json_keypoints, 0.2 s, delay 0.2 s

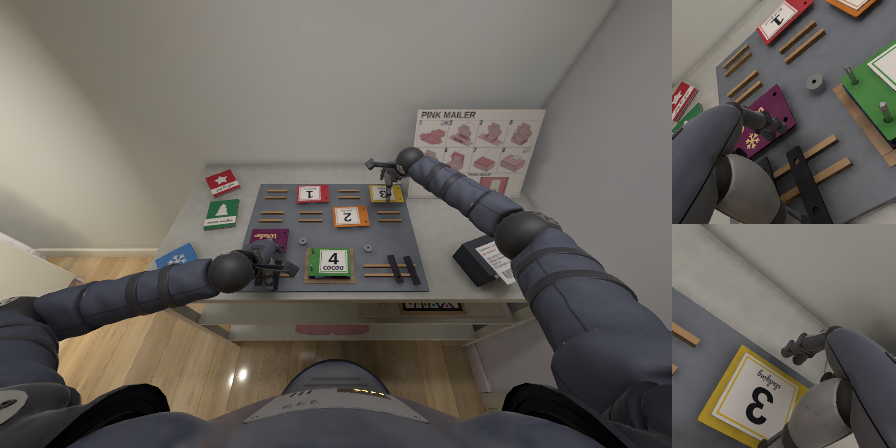R 732 -183 52, 1 0 -100, 100 0 1, 96, tips 15 -9 124, 24 102 125, 6 102 125, -10 40 66, -21 39 60. L 411 172 53, 1 0 -100, -100 0 -1, 96, tips 16 9 124, 24 -102 126, 6 -103 126, -10 -40 66, -22 -39 60. Base. Head 0 52. Camera 125 0 615, 61 0 -79, 0 -100 0
{"right": {"points": [730.9, -183.6, 172.1, 674.5, -183.2, 51.3, 790.5, -183.4, 52.9], "thumb": [15.1, -9.0, 124.0], "index": [23.6, 102.0, 125.2], "middle": [6.3, 102.5, 125.0], "ring": [-10.2, 40.0, 66.3], "little": [-21.0, 38.8, 59.9]}, "left": {"points": [409.0, 172.1, 172.8, 352.7, 172.2, 52.1, 468.5, 172.3, 53.6], "thumb": [15.6, 8.6, 124.1], "index": [23.7, -101.8, 125.6], "middle": [6.3, -102.7, 125.6], "ring": [-9.9, -40.2, 66.4], "little": [-21.7, -39.3, 59.9]}, "base": [0.0, 0.0, 0.000], "head": [-0.001, 0.909]}

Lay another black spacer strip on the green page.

{"right": {"points": [730.9, -183.5, 171.8, 674.6, -183.1, 51.1, 790.3, -183.4, 52.6], "thumb": [15.2, -8.2, 124.0], "index": [23.5, 101.8, 125.2], "middle": [6.2, 101.9, 124.9], "ring": [-10.3, 40.4, 65.5], "little": [-20.6, 38.7, 60.0]}, "left": {"points": [403.2, 171.0, 153.8, 346.7, 170.7, 33.1, 462.7, 171.8, 34.5], "thumb": [15.5, 8.7, 124.4], "index": [23.7, -101.1, 125.6], "middle": [6.3, -102.3, 125.1], "ring": [-9.9, -40.3, 66.4], "little": [-21.5, -39.3, 60.0]}, "head": [-0.001, 0.907]}
